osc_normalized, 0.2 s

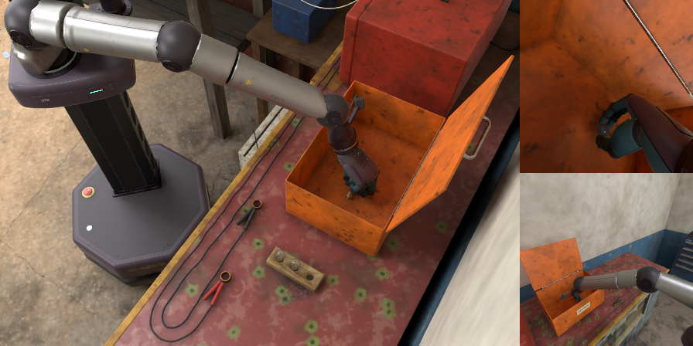R 430 653 28, 2 -17 -98, 72 68 -10, 18, tips 16 29 124, 24 62 126, 6 61 125, -10 43 56, -21 42 51. Camera 1017 353 1137, -52 6 -85, 20 98 -5

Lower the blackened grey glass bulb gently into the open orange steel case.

[0.001, 0.003, -0.005, 0.000, 0.000, 0.000, 0.94, 0.000, 0.000, 0.000, 0.000, 0.000, 0.000, 0.000, 0.000, 0.000, 0.000, 0.000, 0.000, 0.000, 0.000, 0.000]
